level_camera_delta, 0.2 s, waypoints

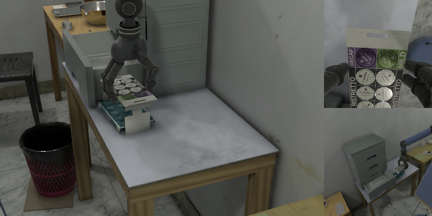R -96 569 1202, -2 100 4, -90 0 -43, 100, tips 0 -65 177, 15 57 178, -15 57 178. Base. Camera 695, 0 46 89, 100 0 0

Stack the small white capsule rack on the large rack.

R489503538502498501485t500509500i500494500m500494500 B500500500
